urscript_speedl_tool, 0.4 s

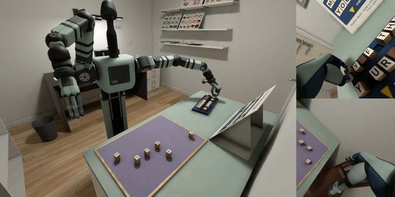R -260 259 439, 0 100 0, 52 0 -86, 81, tips 13 -10 103, 18 89 104, 3 90 105, -11 90 102. L 571 510 1071, 2 100 4, -80 0 60, 7, tips 14 -25 104, 14 -52 105, 6 -38 53, -8 -36 47. Base. Camera 561, 0 45 89, 100 1 0

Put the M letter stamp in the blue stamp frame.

speedl(in_tool([0.000, 0.000, 0.000, 0.00, 0.00, 0.00]), a=5) # right
rq_move(0) # right
set_thumb([0.000, 0.000, 0.000]) # right
set_index([0.000, 0.000, 0.000]) # right
set_middle([0.000, 0.000, 0.000]) # right
set_ring([0.000, 0.000, 0.000]) # right
speedl(in_tool([0.001, 0.000, 0.024, 0.00, 0.00, 0.00]), a=5) # left
rq_move(255) # left
set_thumb([0.000, 0.000, 0.000]) # left
set_index([0.000, 0.000, 0.000]) # left
set_middle([0.000, 0.000, 0.000]) # left
set_ring([0.000, 0.000, 0.000]) # left
set_base([0.000, 0.000, 0.000])
